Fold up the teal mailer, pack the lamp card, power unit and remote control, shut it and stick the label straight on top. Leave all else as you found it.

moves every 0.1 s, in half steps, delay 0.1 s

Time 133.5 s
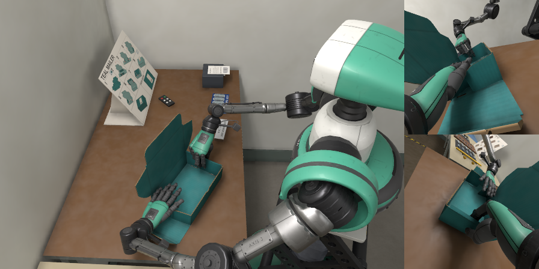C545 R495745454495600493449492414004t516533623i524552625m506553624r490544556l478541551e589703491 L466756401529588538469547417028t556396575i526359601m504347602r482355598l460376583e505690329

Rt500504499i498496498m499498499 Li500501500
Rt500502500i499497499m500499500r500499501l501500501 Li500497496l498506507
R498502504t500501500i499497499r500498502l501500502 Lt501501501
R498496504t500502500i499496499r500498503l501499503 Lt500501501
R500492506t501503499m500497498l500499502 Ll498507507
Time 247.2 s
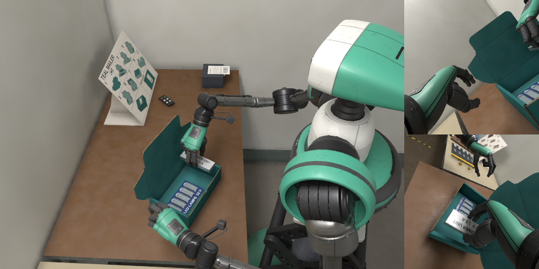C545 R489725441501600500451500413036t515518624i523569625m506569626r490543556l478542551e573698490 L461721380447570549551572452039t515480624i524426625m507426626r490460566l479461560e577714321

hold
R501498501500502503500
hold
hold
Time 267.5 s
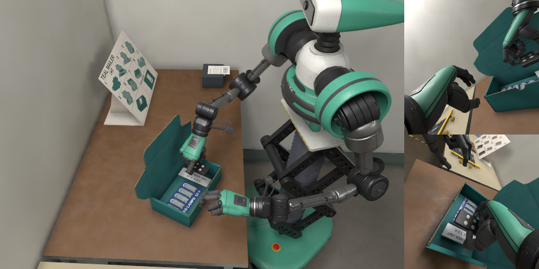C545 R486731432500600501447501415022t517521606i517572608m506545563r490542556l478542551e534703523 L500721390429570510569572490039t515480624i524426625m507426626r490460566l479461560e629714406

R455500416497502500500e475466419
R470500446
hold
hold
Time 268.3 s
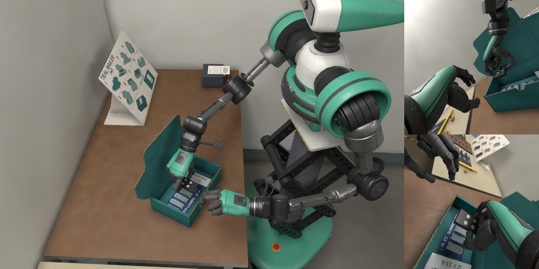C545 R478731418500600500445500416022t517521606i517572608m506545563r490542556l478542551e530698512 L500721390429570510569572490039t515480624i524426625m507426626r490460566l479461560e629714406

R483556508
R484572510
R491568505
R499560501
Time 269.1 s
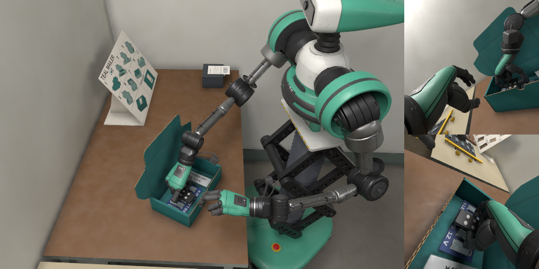C545 R475751420500600500446500416022t517521606i517572608m506545562r490542556l478542551e533701511 L500721390429570510569572490039t515480624i524426625m507426626r490460566l479461560e629714406

R500516500
R500510500
hold
hold
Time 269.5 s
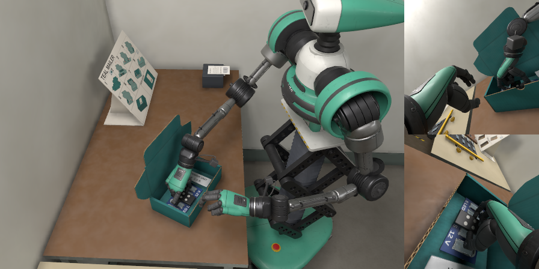C545 R475754420500600500446500416022t516521607i517572607m506545562r490543556l478542550e534702511 L500721390429570510569572490039t515480624i524426625m507426626r490460566l479461560e629714406

hold
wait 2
R503498500
hold
hold
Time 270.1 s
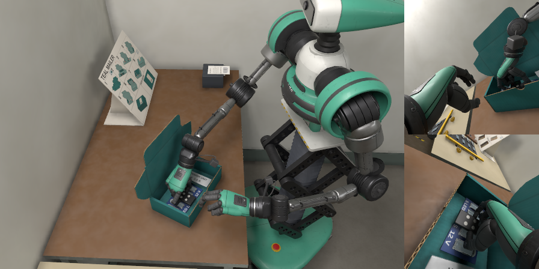C545 R475754420500600500446500416022t516521607i517572607m506545562r490543556l478542550e534702511 L500721390429570510569572490039t515480624i524426625m507426626r490460566l479461560e629714406

hold
R500504500
R500506500
R500506500
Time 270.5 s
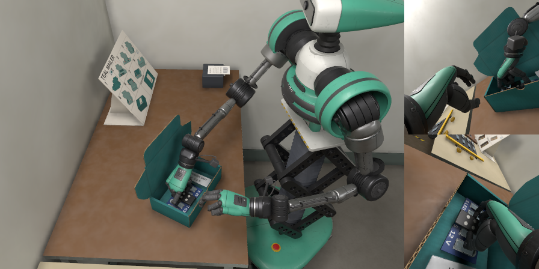C545 R475754420500600500446500416022t516521606i517572607m506545562r490543556l478542550e534702511 L500721390429570510569572490039t515480624i524426625m507426626r490460566l479461560e629714406

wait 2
Rt501503499i501496499
R501502501t500501500i500499500
Rt500499500i500501500
R500500500t499498500i499502500
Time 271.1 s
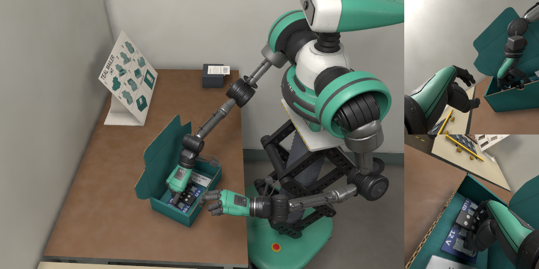C545 R475754420500600500446500416023t516521606i517573607m506545562r490543556l478542550e534702511 L500721390429570510569572490039t515480624i524426625m507426626r490460566l479461560e629714406

Rt499497500i500502500
R500494500t499497500i500503500
R500478500t499492504i499508504m500499504r500500503l500499503
R500458500t500494503m500498507r500499503
R506434497t500496502i499504502m500498507r500498507l501498506
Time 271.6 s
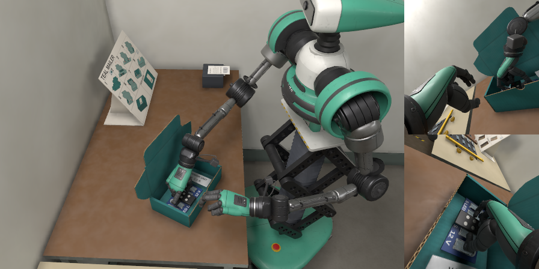C545 R475751420500600500446500416032t514515608i516579609m506545565r490542557l478541552e533701512 L500721390429570510569572490039t515480624i524426625m507426626r490460566l479461560e629714406

R514416495t501500500m500499507r500499504l500499503
R519402490m500500505
R519404490r500500502l500500502
R513434493
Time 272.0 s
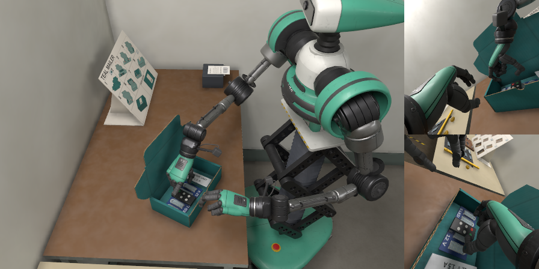C545 R478734418500600499445499416034t515513609i515580610m506543573r490541562l478540556e531699512 L500721390429570510569572490039t515480624i524426625m507426626r490460566l479461560e629714406

Rr500500502
Rm500500501r500500502l500500502
R500500500
hold
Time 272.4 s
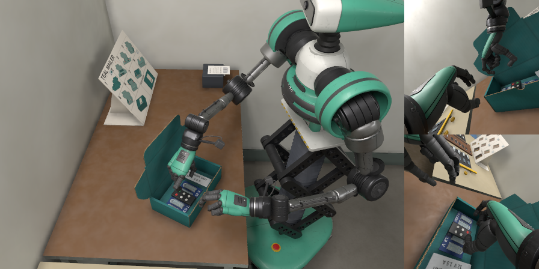C545 R479728418500600500445500416034t515513609i515580610m506543574r490541565l478540559e530699511 L500721390429570510569572490039t515480624i524426625m507426626r490460566l479461560e629714406

Rr500499501l501500501 B499502498
B499507494
B498513489
B497518484
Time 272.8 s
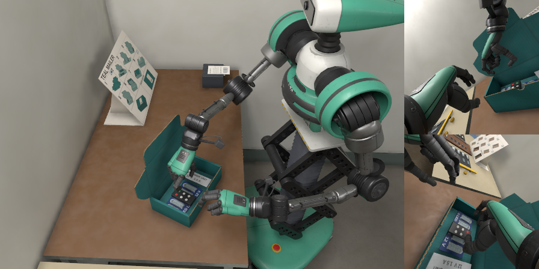C545 R479728418500600499444499417034t515513609i515580610m506543574r490540566l479540560e532699510 L500721389429570511569572488039t515480624i524426625m507426626r490460566l479461560e629714403

B495523479
B495528474
B494533470
B494538466
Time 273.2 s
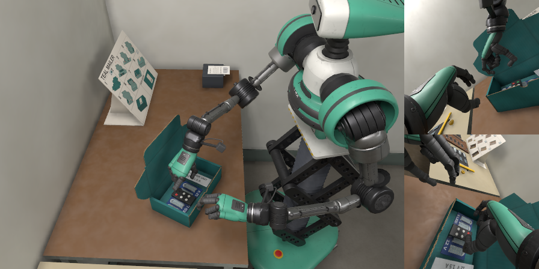C545 R480728416500600499438500421034t515513609i515580610m506543574r490540566l479540560e539699504 L499721386430570516568572484039t515480624i524426625m507426626r490460566l479461560e628714391

B493542462
B493545459
B492547457
B492550454
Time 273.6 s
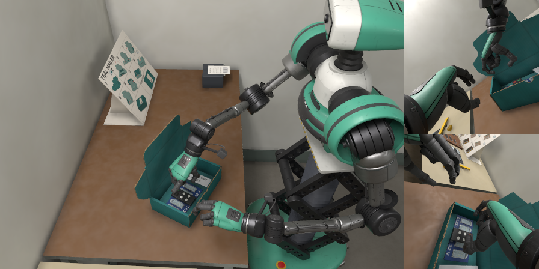C545 R480728412500600500430500429034t515513609i515580610m506543574r490540566l479540560e549699493 L495721380433570524565572476039t515480624i524426625m507426626r490460566l479461560e625714371

B492552452
B492554451
B491555451
B491555450
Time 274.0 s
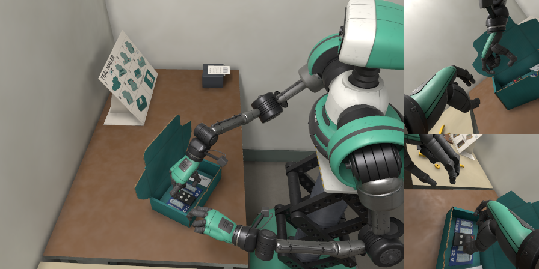C545 R480728408500600500421500439034t515513609i515580610m506543574r490540566l479540560e559699479 L491721374437570533562572467039t515480624i524426625m507426626r490460566l479461560e618714347

B492555450
B492554451
B492552453
B492550454
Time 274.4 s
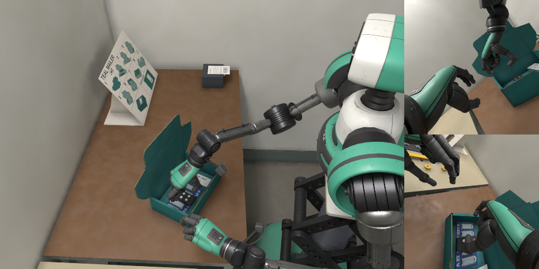C545 R479728404500600500413500451034t515513609i515580610m506543574r490540566l479540560e568699463 L485721369442570542556572459039t515480624i524426625m507426626r490460566l479461560e607714324

B492548456
B492545459
B493542463
B494538466
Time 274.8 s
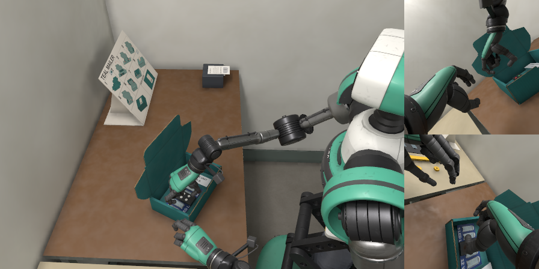C545 R478728400500600500408500461034t515513609i515580610m506543574r490540566l479540560e573699449 L480721365447570549551572453039t515480624i524426625m507426626r490460566l479461560e596714306

B494533469
B495528474
B496524478
B497519483
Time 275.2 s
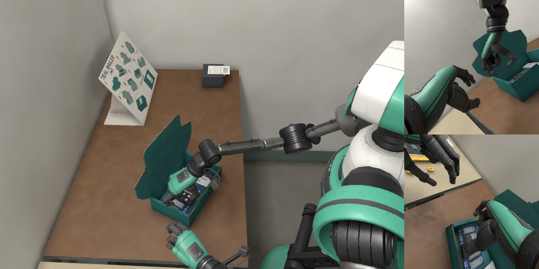C545 R477728398500600500405500469034t515513609i515580610m506543574r490540566l479540560e576699440 L476721363451570553547572449039t515480624i524426625m507426626r490460566l479461560e587714296

B497513488
B498508493
hold
hold
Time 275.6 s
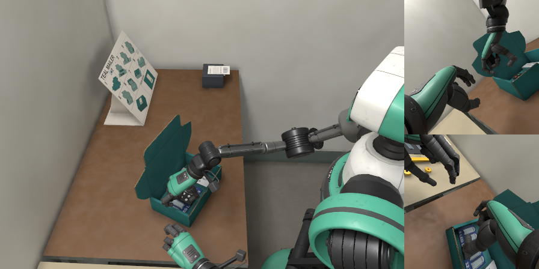C545 R477728398500600500404500471034t515513609i515580610m506543574r490540566l479540560e576699436 L475721362452570554546572448039t515480624i524426625m507426626r490460566l479461560e584714292

hold
hold
hold
hold
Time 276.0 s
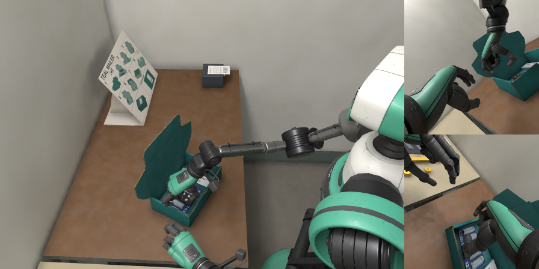C545 R477728398500600500404500471034t515513609i515580610m506543574r490540566l479540560e576699436 L475721363452570554546572448039t515480624i524426625m507426626r490460566l479461560e584714292

Rt500499502i500502504m500500502
Rt501494509i501509511m499503517
Rt501485514i503518514m498519539
Rt500479511i505518510m500552546
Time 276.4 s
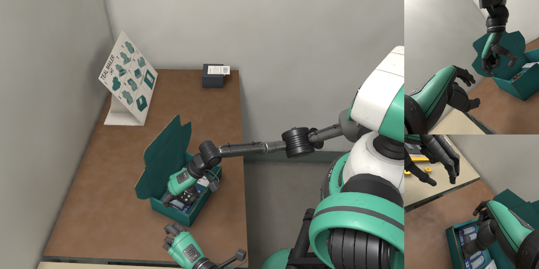C545 R477728398500600500404500471047t516507618i516591621m505546593r490540566l479540560e576699436 L475721363452570554546572448039t515480624i524426625m507426626r490460566l479461560e584714292

Rt499482505i506511504m501555533
Rt500489500i506504500m502541512
Rt499495499i504504499m501520500
hold
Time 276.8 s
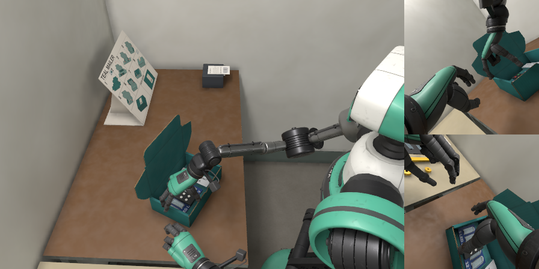C545 R477728398500600500404500471096t516489623i523603625m506602626r490540566l479540560e576699436 L475721363452570554546572448039t515480624i524426625m507426626r490460566l479461560e584714292

hold
hold
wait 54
R504476516501512510500t500510502i500492502m500495501 L477478522493512496500t500495500i500504500m500504500
R508452531502524523500t500516502i500486502m500490501e526510533 L451458544485524493500t500494500i500505500m500506500
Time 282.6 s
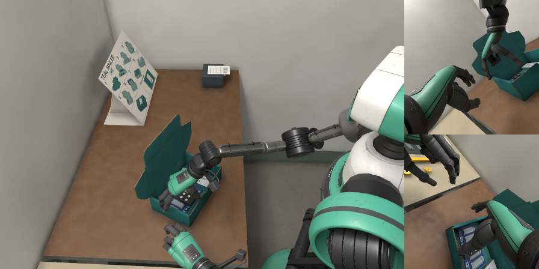C545 R477728398499600500404499472096t515488623i524606624m506606625r490540566l479540560e577699437 L475721363453570554546571447039t515480624i524426625m507426626r490460566l479461560e581715292

R508442540502530528500t500517501i500485501m500488500e530506546 L435444554480528491500t500494500i500505500
R509444538501530527500t500513500i500490499m500489499e526504539 L435446554480528491500t500495500i500505500m500506500
R509442538502530526500t500511500i500491500m500489500e522498537 L437444552480528491500t500496500i500505500m500506500
R509442536504530527500t500510500i500489500m500488500e518496533 L439444552480530491500t500496500i500505500m500506500
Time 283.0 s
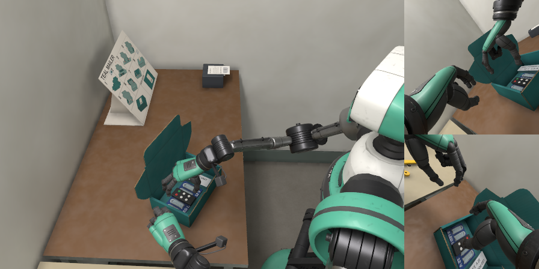C545 R478716406480598503402481492069t515507624i524589625m506592625r490540566l479540560e583700445 L463711374468580551538561430025t515473624i524433625m507433626r490460566l479461560e551713293

R508442534504530527500t500509500i500488500m500488500 L439444552482530493500t500496500i500505500m500506500
R509444536504530527500t500505500i500490500m500488500 L438446554482530493500t500496500i500505500m500506500
R508444537504530527500t500503500m500495500 L439446555480528491500t500496500i500505500m500506500
R508442537504530527500t500502500i500497500m500495500 L441444557480528491500t500496500i500505500m500506500
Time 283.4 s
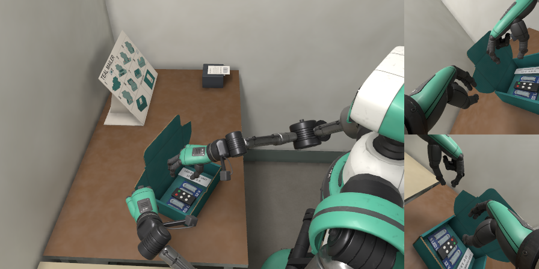C545 R480704414463592512408462511045t515516624i524576626m506577625r490540566l479540560e587701448 L451701384483588545525548416013t515468624i524439626m507441626r490460566l479461560e524701303

R508442537501530527500t500503500 L441444557482530493500t500495500i500505500m500506500
R505440540502530528500t501508499i499495499m500495499r500500499l500500499 L444448554483528494500t500495500i500506500m500506500
R498440541504530527500t500501500i500500499m500499500r499500500l500499500 L465466536489518497500t500495500i500506500
R489440541504528524500t500499500i500501500r500500501e483488500 L488486514t500495500i500505500
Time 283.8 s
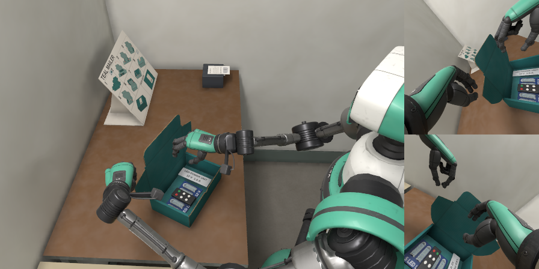C545 R480692422449583523422445529036t515521624i523572625m506573625r490540565l479540559e588702447 L439691394496594535511535407001t515463625i524445626m507448626r490460566l479461560e508683318

R472444538502520517500t500498501r500500501e469466516 L500498500500500500500t500495500
R457450536503512511500t500499500e463456522 Lt500495498i499504498m499503498l500500499
R447464534e464462512 Lt501485494i498508497m499507496r500500498l500500498
R447480529 Lt502480491i497510495m499509494r500500497l501500497
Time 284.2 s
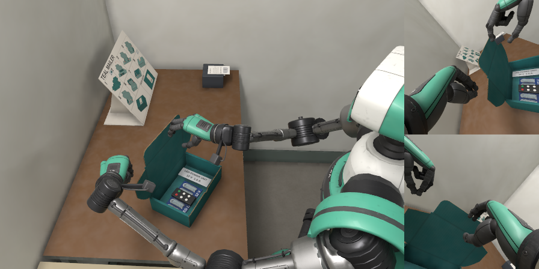C545 R474680430444577531433436537039t515520624i524574625m506574625r490540566l479539560e581695450 L439690395496594534510534407000t515459624i524450625m506450625r490460566l478461560e507683319

R460504522 Lt501487495i498507498m500506497l501499497
R474524514 Lt500497499i499502499m500501499r500500497
R484534507 Lt500499499i500501499m499500500r500500497l500500498
R489534505 Li500501499l500500498
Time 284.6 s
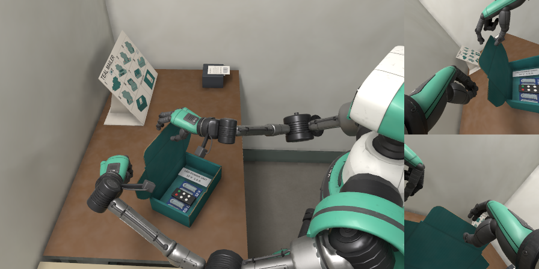C545 R466682435444577531433436537040t515519624i524574625m506574625r490540566l479539560e579694449 L439691395496594534510534407000t515458624i524450625m507450625r491460562l479460556e507683319

R493522504 Lr499499498l500500498
hold
R500500500
Lt500497500i499502500
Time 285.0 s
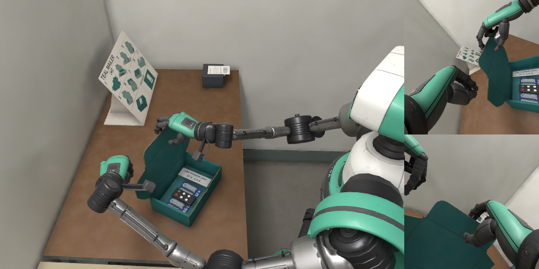C545 R465686435444577531433436537040t515519624i524574625m506574625r490540566l479539560e580695449 L439691395496594534510534407000t515458623i524449625m506450625r490459560l479460554e508683319

Rt500503500i500497500m500497500 Ll500500501
Rt500505500i500495500m500495500
Ri500495500
Rt500504500i500495500m500495500
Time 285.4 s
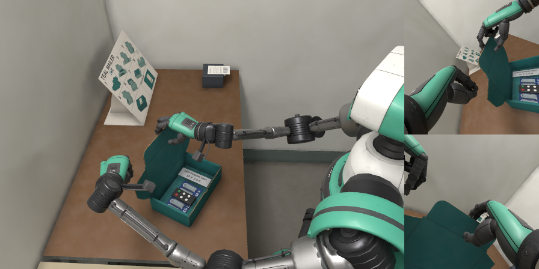C545 R465686435444577531433436537031t515523624i524570625m506570625r490540566l479539560e580695449 L439690395496594534510534407000t515458624i524449626m506450625r490459560l478460555e508683319

Rt500504500i500495500m500495500
Ri500495500m500495500
Rt500504500i500495500m500495500
Rt500504500i500495500m500495500
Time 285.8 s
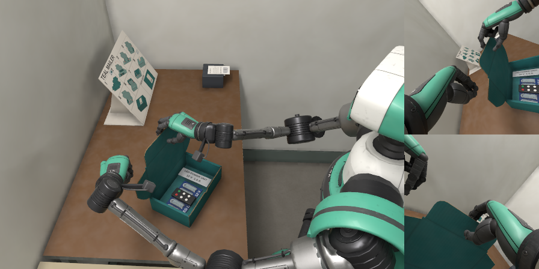C545 R465686435444577531433436537022t515527624i524565625m506564625r490540566l479539560e580695449 L439690395496594534510534407000t515458624i524449626m506450625r490459560l478460555e508683319

Rt500504500i500495500m500495500
Rt500504500i500494500m500495500
Rt500504500i500494500m500495500
Rt500504500i500494500m500495500
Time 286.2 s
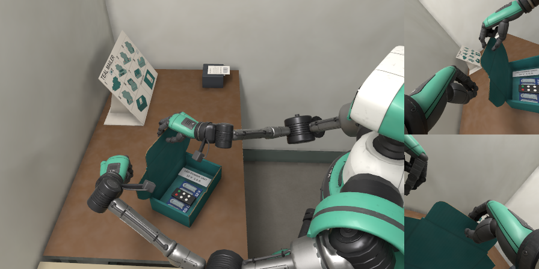C545 R465686435444577531433436537011t515532624i524558626m506558625r490540566l479539560e580695449 L439690395496594534510534407000t515458624i524449626m506450625r490459560l478460555e508683319

Rt500504500i500500499m500495500
Rt500504500m500495500
Rt500504499i499496499m500499499
Rt501510496i499492498m500496496r500500498l500501498
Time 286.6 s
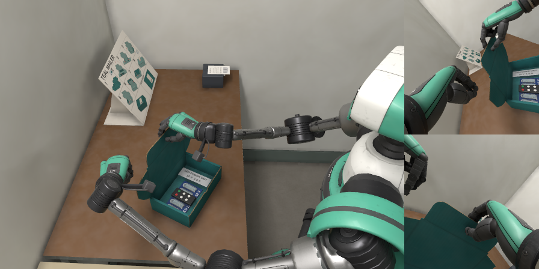C545 R465686435444577531433436537005t515535625i524557625m506554626r490540566l479539560e580695449 L439690395496594534510534407000t515458624i524449626m506450625r490459560l478460555e508683319

Rt501517494i498488497m499492495r500500497l501500497
Rt502518493
Rr500500497l501501497
Rt502518493m500493496r500500497l501500497
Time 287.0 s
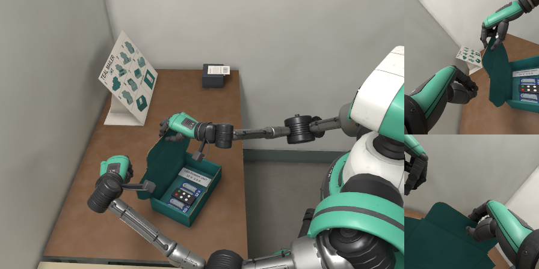C545 R465686435444577531433436537001t515536624i524553625m505552624r490540563l479539557e580695449 L439690395496594534510534407000t515458624i524449626m506450625r490459560l478460555e507683319

Ri498492497
Rr500500497l500500498
hold
R503500500501500504500r500501497l500500498 L501500504
R517504492508500514500 L508498523499502501500
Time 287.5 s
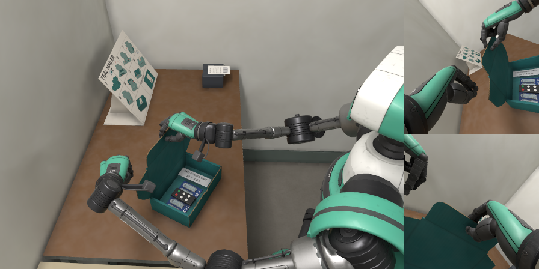C545 R465686435443576531433435537001t515537624i524553625m506552624r490540559l479540553e580695449 L439691395496594534510534407000t515458624i524449626m506450625r490459560l478460555e508683319

R533510485515500527500m499493497l500501498 L516496543497506500500
R539516482518500536500i498491497r499501499e551532510 L523494556497508500500
R537522484519502537500e549530508 L523494558497506500500
R533530485519502537500e544526505 L521496557497506500500
